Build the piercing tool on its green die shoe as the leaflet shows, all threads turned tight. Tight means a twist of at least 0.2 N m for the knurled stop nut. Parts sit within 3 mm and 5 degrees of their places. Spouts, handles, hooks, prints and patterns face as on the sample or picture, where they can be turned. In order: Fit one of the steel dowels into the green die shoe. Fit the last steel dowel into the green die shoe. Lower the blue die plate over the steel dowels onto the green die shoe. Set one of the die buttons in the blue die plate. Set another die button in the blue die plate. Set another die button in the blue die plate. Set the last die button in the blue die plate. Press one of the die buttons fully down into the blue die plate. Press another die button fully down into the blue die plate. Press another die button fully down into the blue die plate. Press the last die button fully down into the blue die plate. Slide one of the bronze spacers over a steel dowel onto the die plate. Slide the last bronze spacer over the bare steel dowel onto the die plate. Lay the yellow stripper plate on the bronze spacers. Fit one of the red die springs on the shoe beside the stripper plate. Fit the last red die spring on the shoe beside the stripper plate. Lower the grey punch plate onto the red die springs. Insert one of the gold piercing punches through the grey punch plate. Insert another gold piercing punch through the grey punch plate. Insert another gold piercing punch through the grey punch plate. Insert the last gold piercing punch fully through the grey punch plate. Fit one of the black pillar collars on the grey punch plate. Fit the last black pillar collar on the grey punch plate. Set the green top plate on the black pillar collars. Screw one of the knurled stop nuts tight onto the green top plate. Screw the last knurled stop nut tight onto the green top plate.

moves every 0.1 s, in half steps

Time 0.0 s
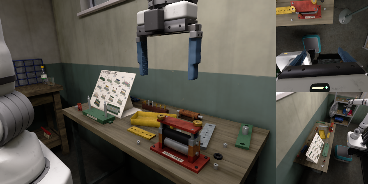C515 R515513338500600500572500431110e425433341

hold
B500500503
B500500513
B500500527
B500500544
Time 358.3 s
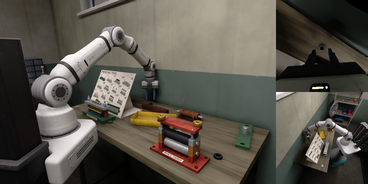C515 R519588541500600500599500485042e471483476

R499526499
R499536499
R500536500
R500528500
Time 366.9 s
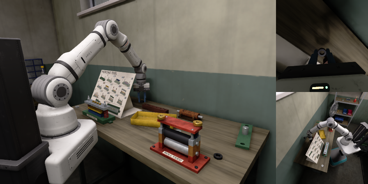C515 R504588538500600501600500498028e463475475

R488396530499498501500
R483394530
R478394529500498500500
R475394526
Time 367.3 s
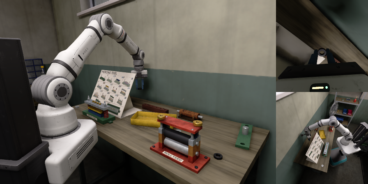C515 R500566545500600500600500499028e457468472

R470394521500496500500
R462396514
R451402503500496500500
R440408491500496500500
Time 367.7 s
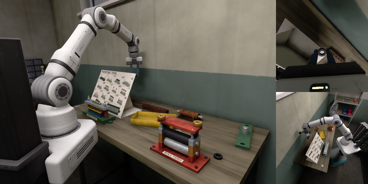C515 R492544548500600501600500501028e450460468

R428422474500494500500
R419438460499494501500
R412456451499494501500
R410472444499494501500
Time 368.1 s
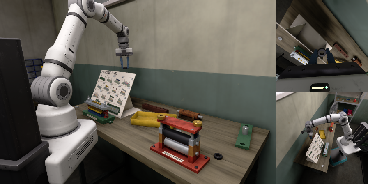C515 R475530540500600500600500506028e440449457

R409490437500494500500
R409502437500494500500
R409516437499492501500
R410526441499492501500
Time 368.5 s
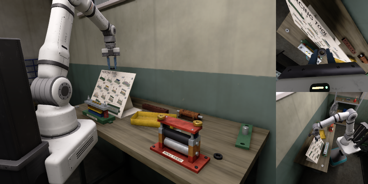C515 R456530527500600501599500511028e429440443

R412538445499492501500
R413548449500492500500
R418560459500492500500
R422570469499492501500
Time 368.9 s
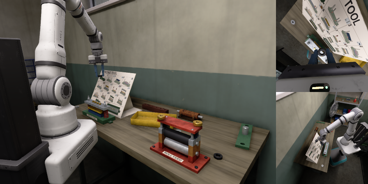C515 R437540516501600501599499517028e423437436

R426578477499490501500
R432582485500492500500
R442578492501494501500
R455568499501496501500
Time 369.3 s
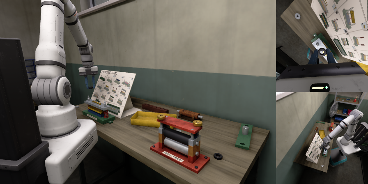C515 R422558513500600500598500522028e419439442

R472550501
R485534502500498500500
R494518500
hold
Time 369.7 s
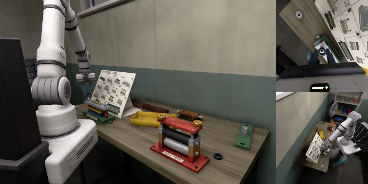C515 R418566513500600500597500524028e418441447

hold
hold
R500498500
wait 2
R499502499
R499508499
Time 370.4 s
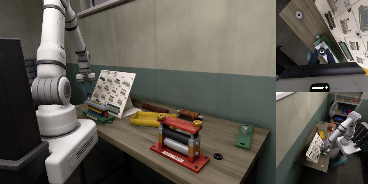C515 R418566513500600500597500524028e418441447

R499514499
R500516500
R500518500
R500518500
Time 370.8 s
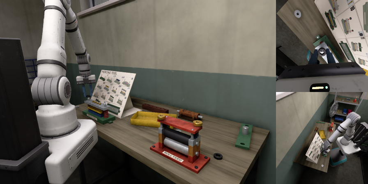C515 R418569513500600500597500524028e418442450

R500518500
R500518500
R500520500
R500520500
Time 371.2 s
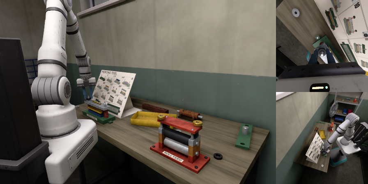C515 R418574513500600500597500524028e418444453

R500514500
R500508500
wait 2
R500502500500500500514
R500500500
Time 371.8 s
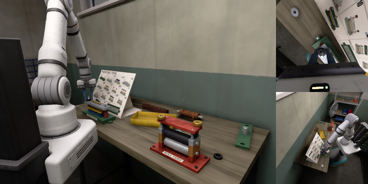C515 R418575513500600500597500524028e418445454

hold
R500496500
R500480500
R501462499
R504450496
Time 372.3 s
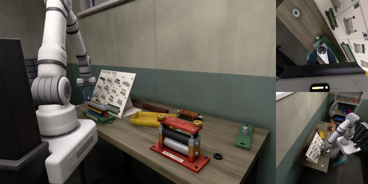C515 R418571513500600500597500524039e418443451

R514448488
R539456470500504500500
R562466451500506500500
R577476438500508500500
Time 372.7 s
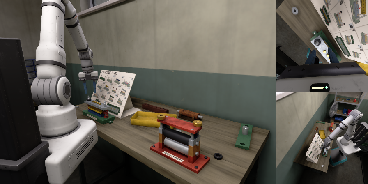C515 R426562507500600500598500521042e421438440

R584484433500512500500
R588490432500512500500
R589494430499512499500
R588498432499514499500
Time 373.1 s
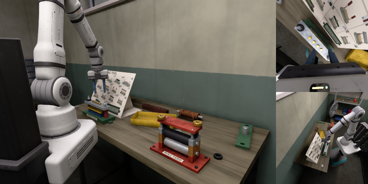C515 R444559492499600501599500513042e425435429

R588500432499514499500
R590502433499514499500
R591504434499514499500
R591508434499514499500
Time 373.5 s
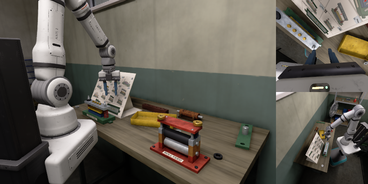C515 R463560478499600501600501503042e428435423

R593510436499514499500
R594512437499514499500
R594514437499514499500
R594516437499514499500
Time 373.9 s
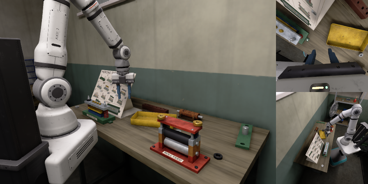C515 R483562464499600500600501492042e435436422

R594518440499514499500
R594520440499514499500
R594522440499514499500
R594524440499514499500
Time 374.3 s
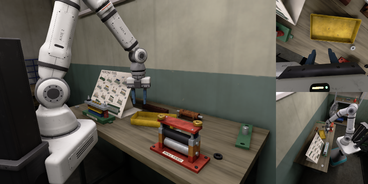C515 R503566451499600500598501482042e448439422

R593526442500514500500
R593528442500514500500
R593530439499514499500
R591530437499514499500
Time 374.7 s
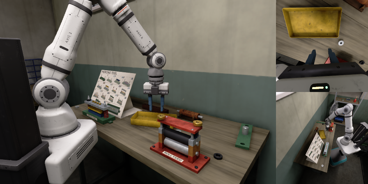C515 R522572439499600500596501472042e463444420

R588530435500514497500
R585530432500514497500
R582530429499514499500
R579530424499514499500
